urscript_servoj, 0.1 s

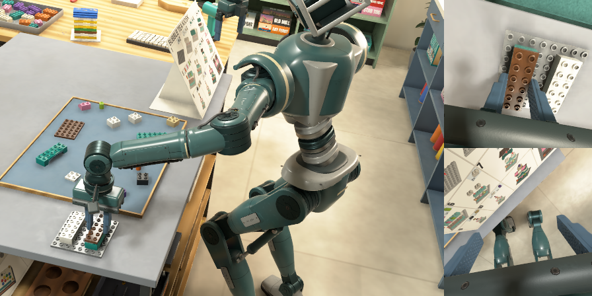R joints 115 26 -91 98 -66 96 -106, 411 -70 248, 0 0 -100, 0 -100 0, 110. L joints 77 120 -96 76 -79 74 -105, 99 730 40, 0 1 -100, 85 53 1, 31. Torso joints 316. Base. Camera -686 1328 979, 49 -66 -57, -74 -66 13
servoj([2.0155, 0.4543, -1.5896, 1.7179, -1.1481, 1.6842, -1.8573]) # right
rq_move(0) # right
servoj([1.3354, 2.1021, -1.6777, 1.3218, -1.3741, 1.2979, -1.8297]) # left
rq_move(184) # left
set_torso([0.316])
set_base([0.000, 0.000, 0.0000])

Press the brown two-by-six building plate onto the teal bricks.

servoj([2.0179, 0.4416, -1.5894, 1.7060, -1.1457, 1.6887, -1.8562]) # right
servoj([1.3485, 2.0787, -1.7339, 1.2981, -1.3611, 1.2649, -1.8397]) # left
rq_move(211) # left
set_torso([0.315])
set_base([0.000, 0.000, -0.0001])
